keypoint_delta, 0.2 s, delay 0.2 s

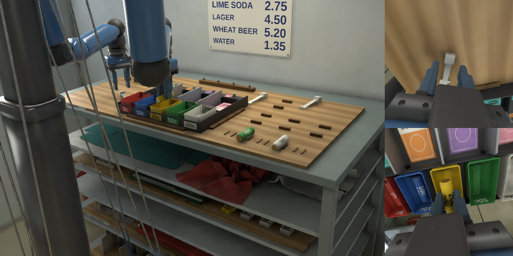R -115 419 1294, 0 100 0, 80 0 -61, 21. L -305 452 1537, 0 100 0, 90 0 44, 40. Base. Camera 514, -2 39 92, 100 5 0

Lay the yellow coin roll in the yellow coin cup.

R500518501504500496495500503 L500500500 B500500500
